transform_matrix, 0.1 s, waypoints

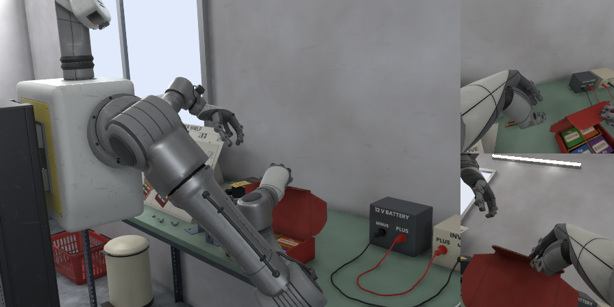R 597 24 221, 69 54 -48, 53 8 85, 0, tips 17 43 134, 27 56 135, 6 58 135, -11 47 60. L 604 248 318, 8 -54 -84, -99 -15 0, 24, tips 15 -31 134, 25 -71 135, 7 -71 135, -11 -43 72. Base. Camera -265 -996 613, 55 81 -22, 82 -57 -5
right matrix: -0.494 0.525 0.693 0.597 0.838 0.076 0.540 0.024 0.231 0.847 -0.478 0.221; gripper: 0.000; thumb: 0.017 0.043 0.134; index: 0.027 0.056 0.135; middle: 0.006 0.058 0.135; ring: -0.011 0.047 0.060
left matrix: 0.126 -0.989 0.080 0.604 -0.828 -0.149 -0.541 0.248 0.547 0.002 -0.837 0.318; gripper: 0.024; thumb: 0.015 -0.031 0.134; index: 0.025 -0.071 0.135; middle: 0.007 -0.071 0.135; ring: -0.011 -0.043 0.072
base: 0.000 0.000 0.000

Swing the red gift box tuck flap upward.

right matrix: -0.492 0.537 0.685 0.597 0.838 0.078 0.540 0.025 0.237 0.840 -0.488 0.215; thumb: 0.020 0.065 0.124; index: 0.024 0.045 0.131; middle: 0.006 0.047 0.130; ring: -0.011 0.046 0.060
left matrix: 0.126 -0.989 0.079 0.605 -0.827 -0.149 -0.542 0.248 0.547 0.003 -0.837 0.318; ring: -0.011 -0.044 0.070
